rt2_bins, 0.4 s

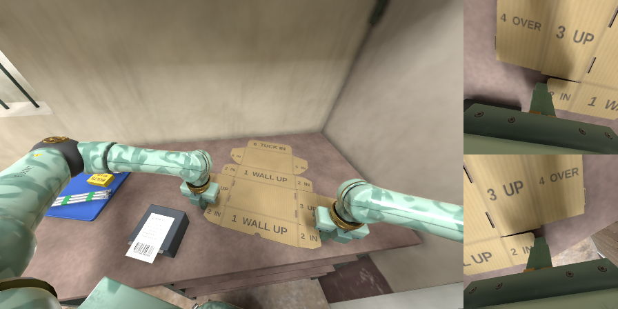R 393 -204 870, 1 -2 -100, 1 -100 2, 0. L 388 191 869, -1 1 -100, 1 -100 -1, 0. Base. Head 15 43. Camera 147 22 1376, 70 20 -68, 27 -96 0

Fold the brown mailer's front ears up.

0 128 137 150 128 128 128 255 128 119 150 128 128 128 255 128 128 128 128 128
